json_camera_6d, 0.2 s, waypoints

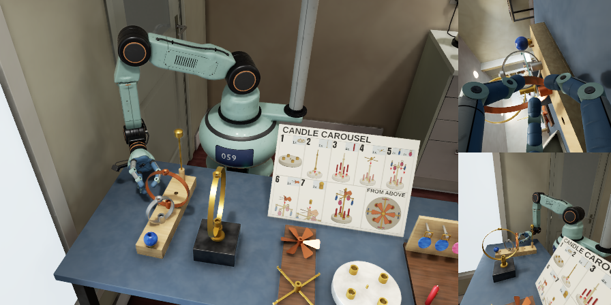R -275 111 1284, 31 73 -62, 56 39 73, 28, tips 0 -22 146, 19 11 147, -19 11 147. Base. Camera 1769, 1 -80 -60
{"arm": {"position": [-0.275, 0.111, 1.284], "rotation": [-0.772, 0.568, 0.285, 0.557, 0.388, 0.734], "gripper": 0.028, "thumb": [0.000, -0.022, 0.146], "index": [0.019, 0.011, 0.147], "middle": [-0.019, 0.011, 0.147]}, "base": [0.000, 0.000, 0.000]}

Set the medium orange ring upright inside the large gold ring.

{"arm": {"position": [-0.276, 0.132, 1.261], "rotation": [-0.776, 0.566, 0.279, 0.550, 0.389, 0.739], "gripper": 0.028, "thumb": [0.000, -0.023, 0.146], "index": [0.019, 0.011, 0.147], "middle": [-0.019, 0.011, 0.147]}, "base": [-0.001, 0.000, 0.000]}
